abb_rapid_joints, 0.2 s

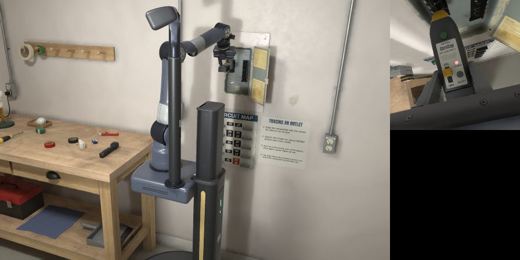R joints 113 12 58 12 82 -23, -82 -456 519, 1 -51 -86, -100 -3 0, 46. Torso joints 588. Base. Camera -623 1326 806, 35 -87 -34, -92 -38 2
MoveAbsJ [112.9,11.7,58.4,12.3,81.6,-23.3], vmax, fine, tool0;
g_MoveTo 45.8;
Set_torso [587.5];
Set_base [0.0,0.0,0.0];

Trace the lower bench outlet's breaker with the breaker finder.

MoveAbsJ [113.5,9.9,60.7,12.7,81.3,-24.2], vmax, fine, tool0;
g_MoveTo 36.6;
Set_base [0.1,-0.2,0.0];
